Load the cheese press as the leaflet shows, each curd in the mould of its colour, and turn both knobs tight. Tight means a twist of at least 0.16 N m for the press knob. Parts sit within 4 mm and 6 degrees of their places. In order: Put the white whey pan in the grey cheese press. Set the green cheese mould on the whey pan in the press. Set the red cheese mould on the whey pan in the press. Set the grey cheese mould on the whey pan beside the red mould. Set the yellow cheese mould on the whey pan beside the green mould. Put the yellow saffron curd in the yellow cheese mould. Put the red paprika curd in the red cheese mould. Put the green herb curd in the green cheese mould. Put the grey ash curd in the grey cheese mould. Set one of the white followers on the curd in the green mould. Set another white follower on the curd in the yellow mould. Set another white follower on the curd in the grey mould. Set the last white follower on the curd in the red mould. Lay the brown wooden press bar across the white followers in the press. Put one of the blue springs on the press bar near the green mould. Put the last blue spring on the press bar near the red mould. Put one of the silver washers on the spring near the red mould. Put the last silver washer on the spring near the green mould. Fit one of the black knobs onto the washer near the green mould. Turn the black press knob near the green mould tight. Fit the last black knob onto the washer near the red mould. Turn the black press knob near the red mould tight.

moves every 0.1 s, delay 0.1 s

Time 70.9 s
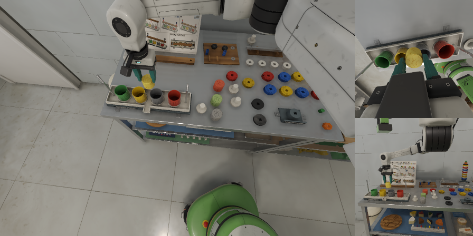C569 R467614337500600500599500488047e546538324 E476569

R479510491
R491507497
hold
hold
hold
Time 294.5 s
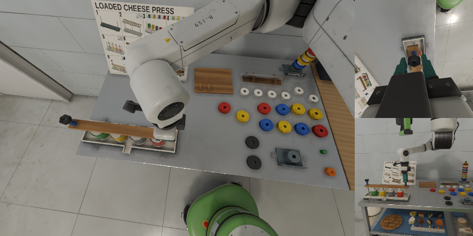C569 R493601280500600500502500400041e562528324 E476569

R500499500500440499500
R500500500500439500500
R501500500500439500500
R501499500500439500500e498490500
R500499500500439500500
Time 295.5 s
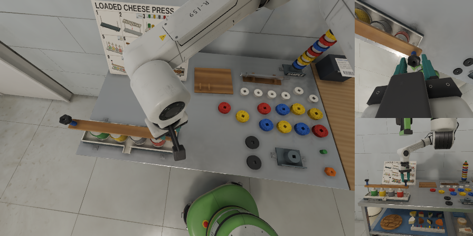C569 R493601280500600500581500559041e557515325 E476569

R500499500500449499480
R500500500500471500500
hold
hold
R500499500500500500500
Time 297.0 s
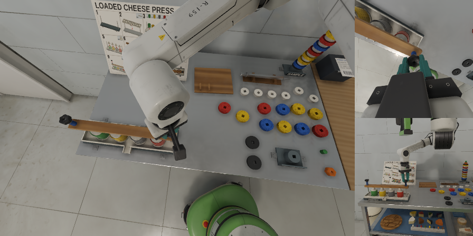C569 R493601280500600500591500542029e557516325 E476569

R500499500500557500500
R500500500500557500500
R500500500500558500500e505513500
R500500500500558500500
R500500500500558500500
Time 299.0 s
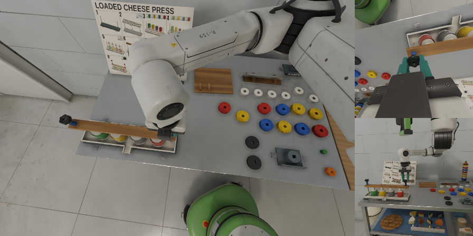C569 R493601280500600500402500522029e565544321 E476569

R500499500500512500500
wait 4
R500499500500501500500
hold
hold
R500499500500501500512
hold
hold
hold
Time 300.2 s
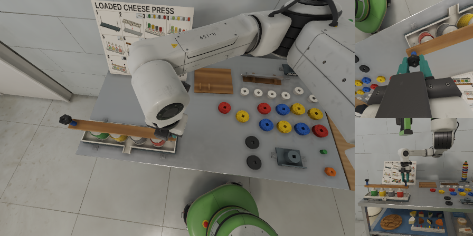C569 R493601280500600500405500532029e565545321 E476569

hold
hold
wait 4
R500500499
hold
hold
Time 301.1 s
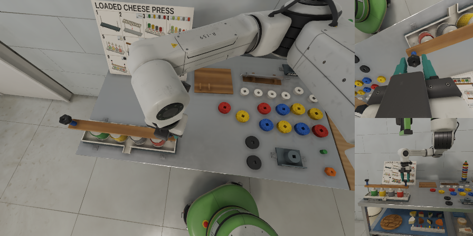C569 R493601280500600500405500533041e565545321 E476569

hold
R500492500500500500524
R500483500
R500472500
R500464500
R500459500
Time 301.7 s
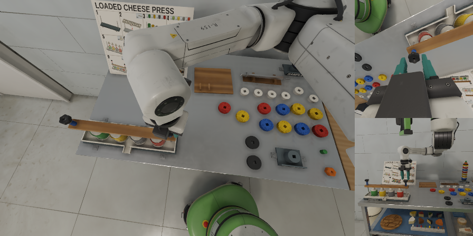C569 R493593280500600500406500533044e564539323 E476569

R500460499e494469505
R500468499e495466504
R501478500e498474502
R500489500
R500496500
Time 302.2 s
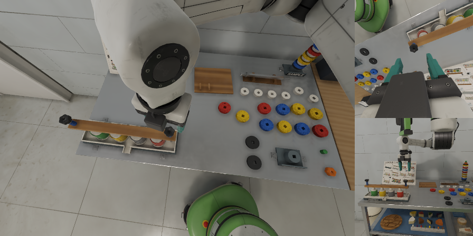C569 R493577280500600500405500533065e562526324 E476569

hold
hold
R500500500
hold
hold
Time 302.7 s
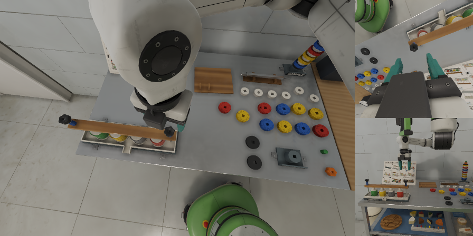C569 R493576280500600500405500533065e562526324 E476569

hold
hold
hold
hold
hold
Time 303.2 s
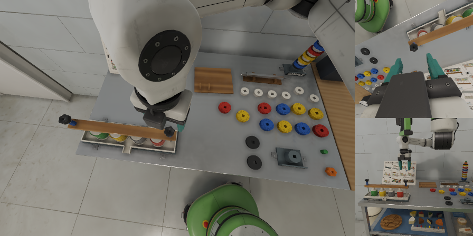C569 R493576280500600500405500533065e562526324 E476569

done
